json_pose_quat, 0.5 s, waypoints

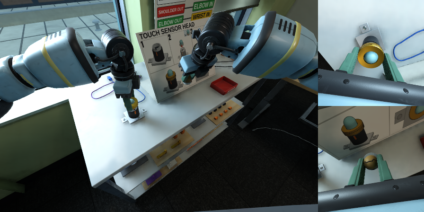R 629 -143 133, 42 8 -90, 32 -95 6, 26. L 549 90 86, 0 1 -100, 100 -6 0, 52. Base. Camera 217 -4 430, 66 -3 -75, -5 -100 0
{"right": {"position": [0.629, -0.143, 0.133], "rotation": [0.005, -0.961, -0.165, -0.220], "gripper": 0.026}, "left": {"position": [0.549, 0.090, 0.086], "rotation": [0.003, -0.727, -0.686, -0.001], "gripper": 0.052}, "base": [0.000, 0.000, 0.000]}

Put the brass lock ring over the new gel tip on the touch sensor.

{"right": {"position": [0.629, -0.143, 0.134], "gripper": 0.000}, "left": {"position": [0.548, 0.089, 0.073], "gripper": 0.042}}
